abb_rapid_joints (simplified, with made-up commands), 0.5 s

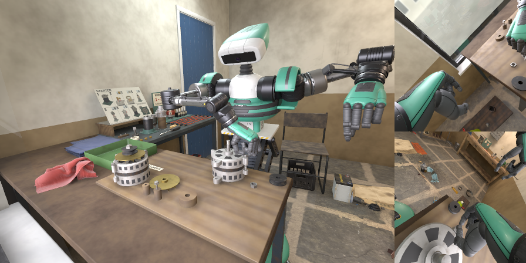R joints 93 14 -88 90 105 -60 -34, 410 140 104, -1 -2 -100, -25 97 -2, 1, tips 18 35 106, 18 58 108, 7 44 70, -10 41 62, -22 40 56. L joints 63 116 -47 123 108 -53 0, 399 417 221, 0 1 -100, -98 21 0, 19, tips 15 -23 124, 15 -71 125, 6 -44 74, -10 -40 66, -21 -39 60. Torso joints 227. Base. Camera 1018 360 371, -79 -56 -25, -57 82 -5
T_ROB_R: MoveAbsJ [92.9,14.1,-87.8,89.5,104.8,-60.2,-33.8], v10, fine, tool0;
T_ROB_R: g_MoveTo 1.0;
T_ROB_R: Set_thumb [17.8,34.7,105.7];
T_ROB_R: Set_index [18.5,57.6,107.8];
T_ROB_R: Set_middle [6.7,43.7,70.0];
T_ROB_R: Set_ring [-9.8,40.7,62.1];
T_ROB_R: Set_little [-21.6,40.0,56.4];
T_ROB_L: MoveAbsJ [62.6,116.4,-46.9,122.6,107.7,-53.4,0.2], v10, fine, tool0;
T_ROB_L: g_MoveTo 18.9;
T_ROB_L: Set_thumb [15.1,-23.2,124.0];
T_ROB_L: Set_index [15.2,-70.6,125.4];
T_ROB_L: Set_middle [5.9,-43.6,74.0];
T_ROB_L: Set_ring [-9.9,-39.6,66.0];
T_ROB_L: Set_little [-20.9,-38.7,59.9];
Set_torso [227.1];
Set_base [0.0,0.0,0.0];

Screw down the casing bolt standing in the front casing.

T_ROB_R: MoveAbsJ [102.4,15.8,-97.4,109.7,61.9,-61.0,60.7], v200, fine, tool0;
T_ROB_R: g_MoveTo 0.3;
T_ROB_R: Set_thumb [18.4,42.4,101.7];
T_ROB_R: Set_index [20.3,48.3,103.0];
T_ROB_R: Set_middle [6.7,43.9,66.6];
T_ROB_R: Set_ring [-9.8,41.9,59.4];
T_ROB_R: Set_little [-21.4,40.0,54.2];
T_ROB_L: MoveAbsJ [62.6,116.5,-46.8,122.7,107.6,-53.4,0.3], v10, fine, tool0;
T_ROB_L: g_MoveTo 19.2;
T_ROB_L: Set_thumb [14.9,-22.8,124.3];
T_ROB_L: Set_index [15.0,-70.8,125.3];
T_ROB_L: Set_middle [5.8,-43.5,73.9];
T_ROB_L: Set_ring [-10.0,-40.0,65.4];
T_ROB_L: Set_little [-20.6,-38.6,59.8];
Set_base [0.0,-0.1,0.0];
